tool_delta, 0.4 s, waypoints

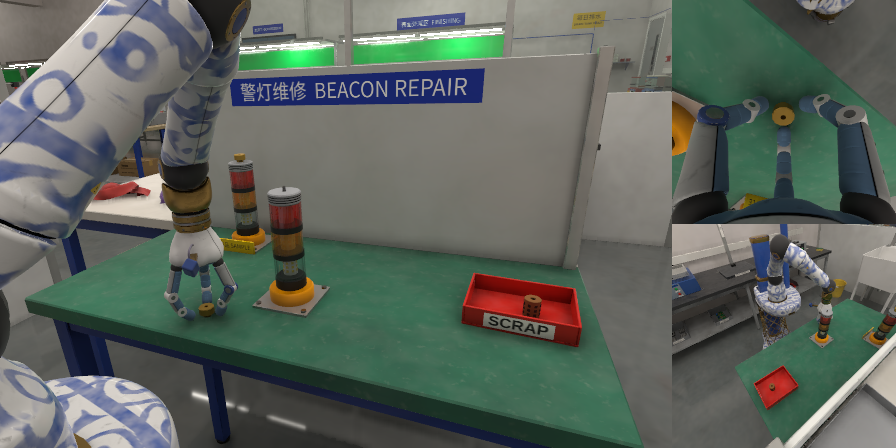R -245 370 636, 0 100 0, -96 0 29, 41, tips 0 -28 146, 25 14 147, -24 14 147. Base. Camera 389, -1 33 94, 100 3 0

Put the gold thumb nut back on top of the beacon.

R500500500500500500486t500507500i493497500m507495500 B500500500
